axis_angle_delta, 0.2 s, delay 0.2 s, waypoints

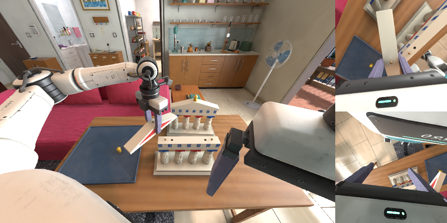R 248 -60 373, 0 0 -100, 1 100 0, 128. L 428 266 230, 0 0 -100, -22 -98 0, 46. Base. Camera 146 42 595, 69 38 -61, 48 -88 0

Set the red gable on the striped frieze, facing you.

right position: 0.0 0.0 0.0; rotation: 0.20 -0.29 0.94 0.5
left position: 1.0 -4.0 2.0; rotation: -0.02 -0.01 -1.00 17.7; gripper: 3.0
base: 0.0 0.0 0.0
